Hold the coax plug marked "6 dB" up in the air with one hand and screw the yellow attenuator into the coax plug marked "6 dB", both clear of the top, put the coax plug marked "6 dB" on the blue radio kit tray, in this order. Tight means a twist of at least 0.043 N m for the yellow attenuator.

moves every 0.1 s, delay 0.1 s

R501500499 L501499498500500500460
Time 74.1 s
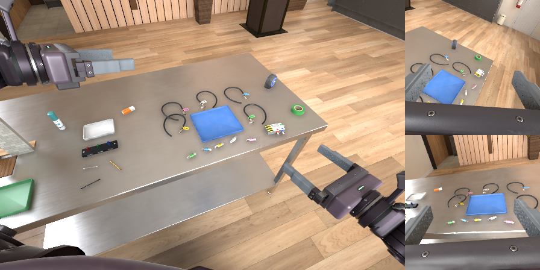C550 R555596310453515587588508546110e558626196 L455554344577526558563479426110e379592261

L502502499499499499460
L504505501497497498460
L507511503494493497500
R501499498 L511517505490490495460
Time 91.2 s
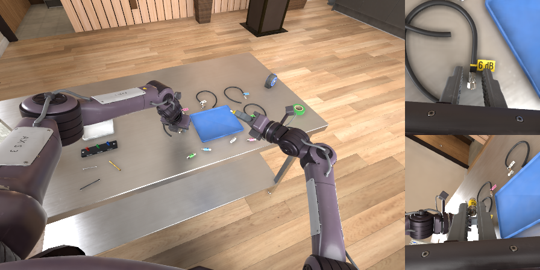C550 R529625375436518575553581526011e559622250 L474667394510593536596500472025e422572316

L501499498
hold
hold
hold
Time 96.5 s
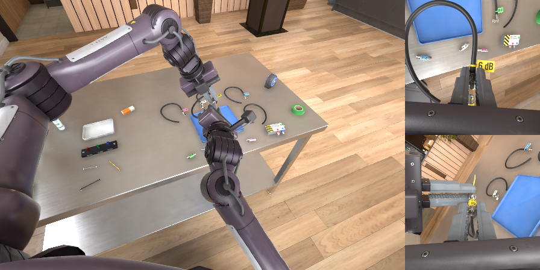C550 R507607363498526597570570482011e543627238 L508611377546588516587452514008e421557317

hold
R501499498
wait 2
R501499500499501500500e501498507
R500499501498501500500e503497512
R501500502498501500500e505497512
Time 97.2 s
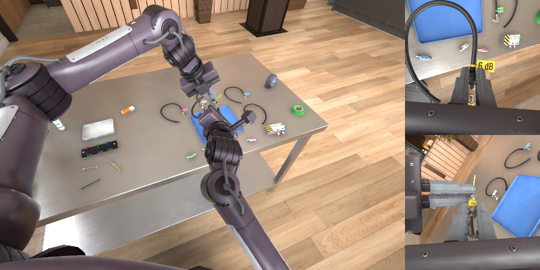C550 R507607364499527596570569481011e544626240 L508611377546588516587452514008e421557318

R501500502e505497509
R501500502e503498506
R501500501
R501500501
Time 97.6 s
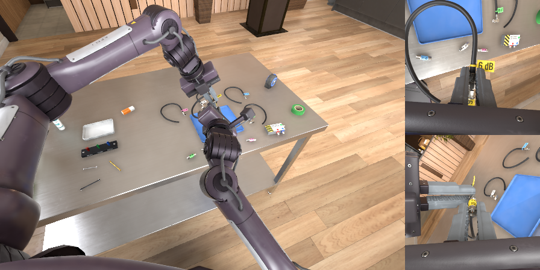C550 R507607365500528596570569480011e546626242 L508611377546588516587452514008e421557317

R501499501
R501499500
hold
hold
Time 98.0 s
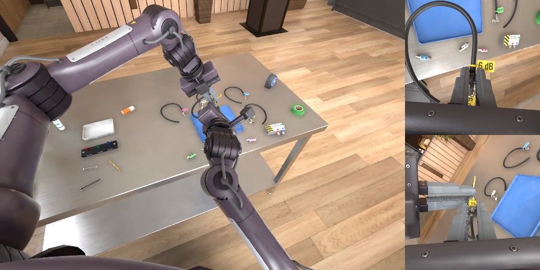C550 R507607366500528596569569480011e546626242 L508611377546587516587452514008e421557317

hold
R501499499500507522500e498499502
R501499500499513544500e500499503
R501499500499515552500e498499503
R501499499499516552500e498499502
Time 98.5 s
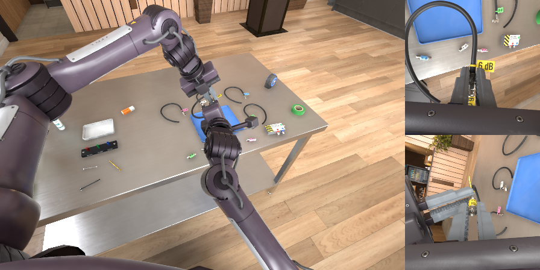C550 R507607366499528596521594473011e546626242 L508611377546587516587452514008e421557317

R501499499499516552500e499499503
R501499500499516552500e498499502
R501499500499516552500e500499503
R502499499499515552500e499499502
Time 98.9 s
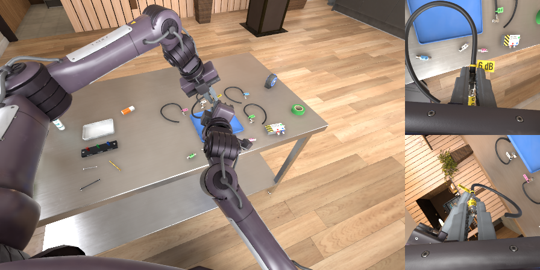C550 R507607366500528596442578477011e546626243 L508611377546587516587452514008e421557317

R502499499500515552500e499500501
R502499499500516552500e500499503
R501498500499516552500e499499502
R501499500499515552500e500499503
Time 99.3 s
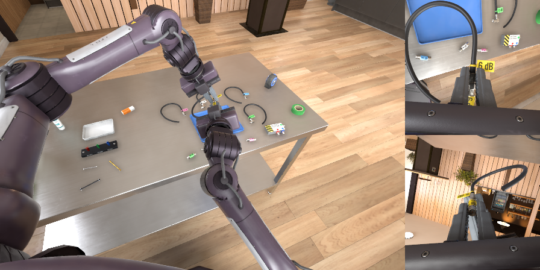C550 R507607366500528596401511497011e545626243 L508611377546587516587452514008e421557317

R502499499500515552500e499500501
R502499499500516552500e499500501
R502499499499516552500e500499503
R502499499499515552500e499499502
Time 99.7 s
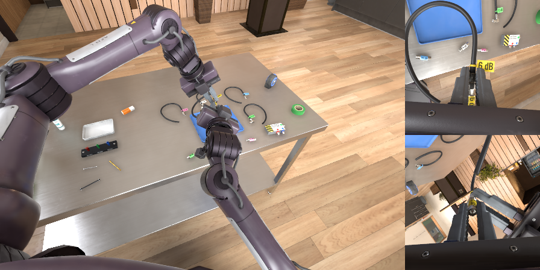C550 R507607366499528596425437518011e545626242 L508610377546587516587452514008e421557317

R502500500500516552500e500499502
R502500499500516552500e499499502
R502500499499516552500e498499501
R501500499499516552500e499499502
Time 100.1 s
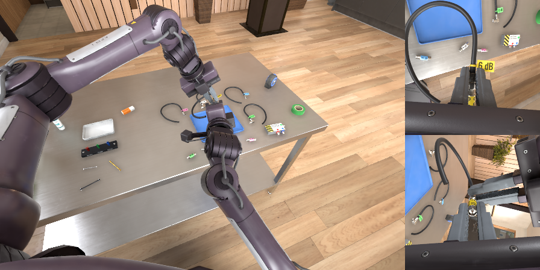C550 R508607366499528596499404528011e545626242 L508611377546587516587452514008e421557317

R501500499499516552500e503499504
R502500499499515552500e502500503
R502500500500515552500e500500502
R501499499500516552500e499499502
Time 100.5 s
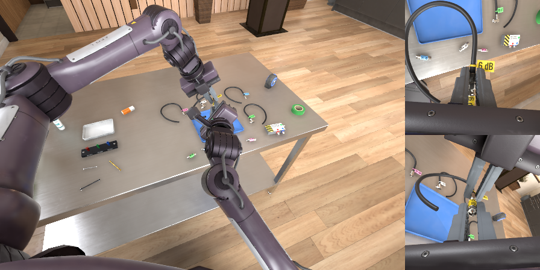C550 R508607366499528596573434520011e546626242 L508611377546587516587452514008e421557317

R501499499499516552500e497499502
R501499499499514548510e499499503
R501500499500509530508e501499503
R501500499500504510500
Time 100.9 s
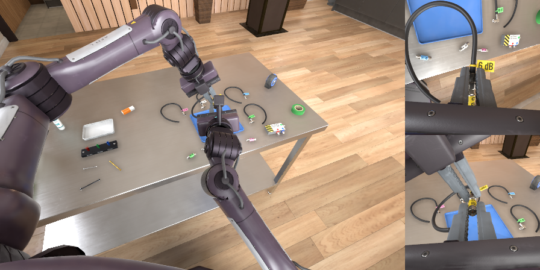C550 R507607366499528596600493503011e546626242 L508611377546587516587452514008e421557317

hold
R501499499
hold
R500499499500499497500
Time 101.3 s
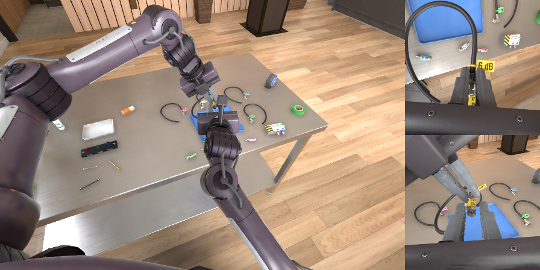C550 R508608366500528596600494502019e546626242 L508611377546588516587452514008e421557317

R500499499501494479500e504499504
R501499498501488460500
R501498498501486453500
R502498499501486451500e536488525
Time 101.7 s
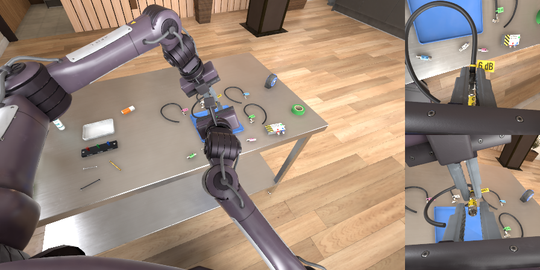C550 R507607366500528596583447515019e553624247 L508611377546587516587452514008e421557317

R502499499500486451500
R501499499500486452500e533482525
R499498499501486452500
R500498499501486451500e530477523
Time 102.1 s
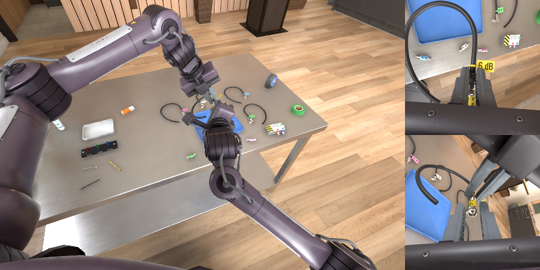C550 R507607366500528596520406527019e568616257 L507611377546588516587452514008e420557317

R501499498500486452500
R501499498500486452500e525473521
R500499498500485451500
R500498499500486452500e520470518
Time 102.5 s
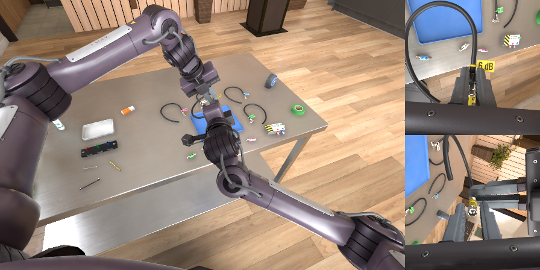C550 R508607366500528596444420523019e580604267 L507611377546588516587452514008e420557317

R499499498500486452500
R499499498501486452500
R500499498501485452500e513470513
R500499498500486452500
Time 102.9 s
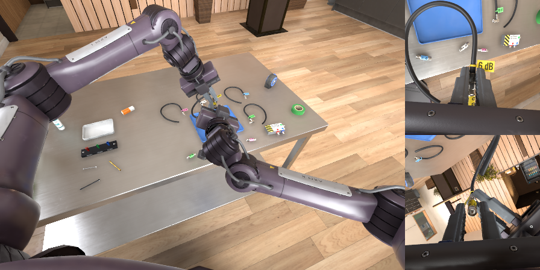C550 R507607366500528596402481505019e587589275 L507611377546588516587452514008e420557317

R500499498500486452500
R499499498500486452500
R500499498500486452500e503473509
R500499498500486452500
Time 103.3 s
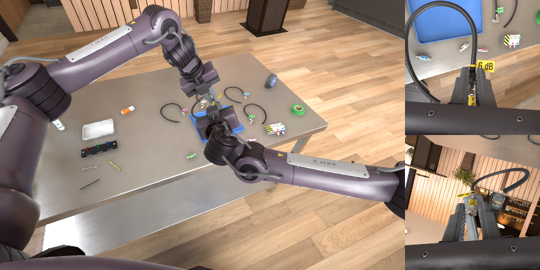C550 R507607366500528596417554484019e589575279 L507611377546588516587452514008e420557317

R501500499501486452500
R500500498500486452500
R500499498500486452500
R500499498500486452500
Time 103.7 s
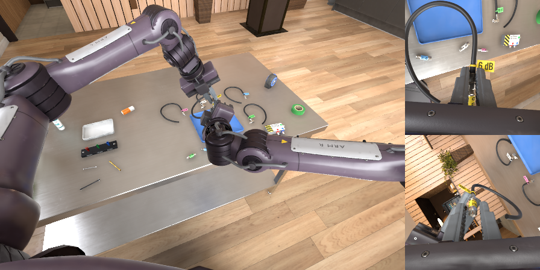C550 R507607366500528596481594473019e588564283 L507611377546588516587452514008e420557317

R500500499500486452500
R500500499500486452500e486473508
R501499499501486452500
R501499499501486452500
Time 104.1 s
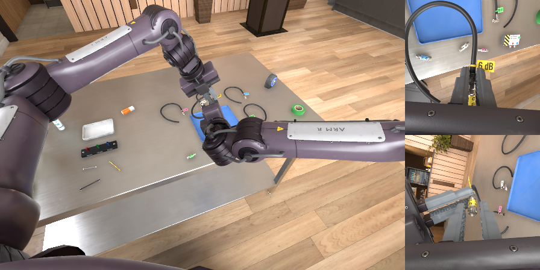C550 R507607366500528596556580477019e582551286 L507611377546588516587452514008e420557317

R501500498500486452500
R501499498500486452500
R501499498500486452500
R501499498501488456500
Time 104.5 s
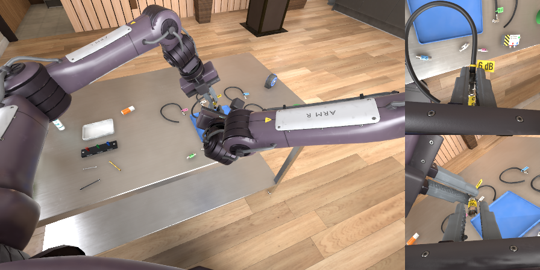C550 R507607366499528596598519495019e573539288 L507611377546588516587452514008e420557317

R501499499501493473500
R501499499500498491500
hold
hold
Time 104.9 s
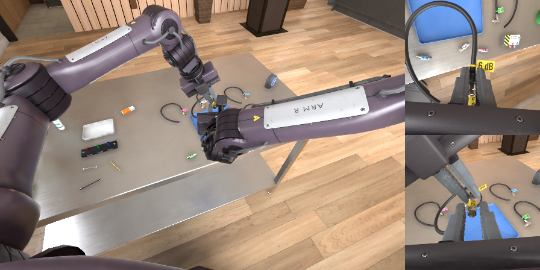C550 R508607366500528596600494502019e569535288 L508611377546587516587452514008e421557317

hold
hold
R499498497
hold
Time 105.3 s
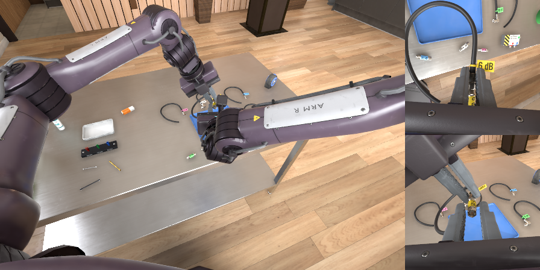C550 R507607366500528596600494502019e569536288 L507611377546588516587452514008e420557317

hold
hold
R501499498500500500497
hold
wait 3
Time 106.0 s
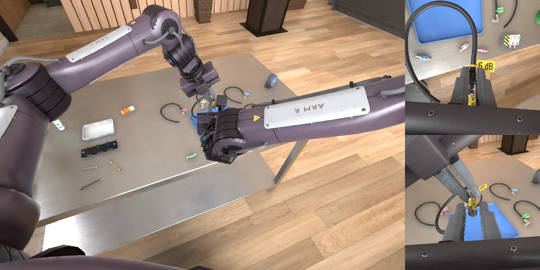C550 R507607366500528596600494502016e569536288 L507611377546588516587452514008e420557317

R500499499500500500497
hold
R501499498500500500497
R501499498
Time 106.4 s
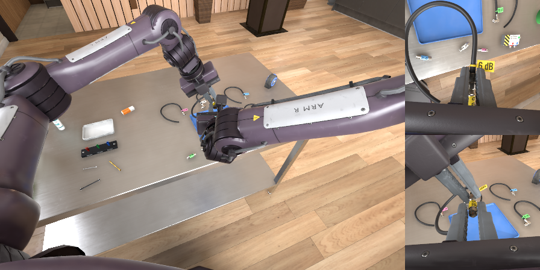C550 R507607366500528596600494502011e569536288 L507611377546588516587452514008e420557317

R501499498500500501497
R500499498500503512500
R500499498500509531500
R501499498499513544500
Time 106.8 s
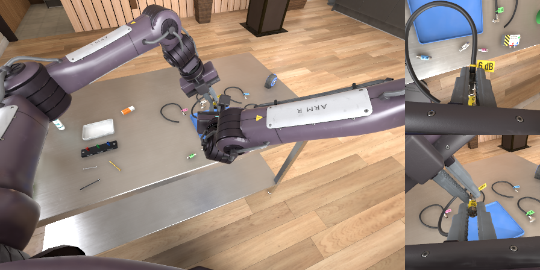C550 R507607366500528596598517495011e574540288 L507611377546588516587452514008e421557317

R501499498499514549500
R500499498500514549500e518525496
R499499498500514548500
R499499498499514548500
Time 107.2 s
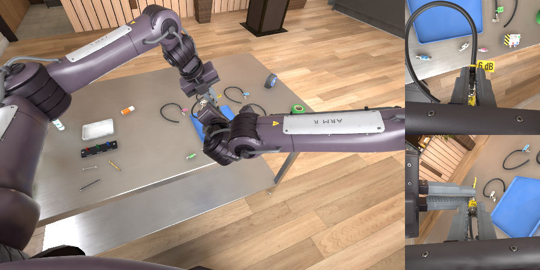C550 R507607366500528596557579477011e583552286 L507611377546588516587452514008e420557317

R500499498499514549500
R500499499499514548500
R500499499499514548500
R500499498500514548500
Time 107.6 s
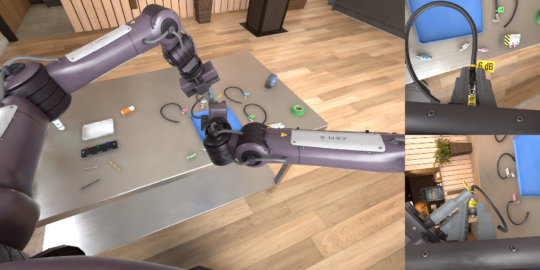C550 R507607366500528596482594472011e588565283 L507610377546588516587452514008e420557317

R500499498500514548500e504523493
R500498499499514549500
R500498499499514549500
R500499499500514548500
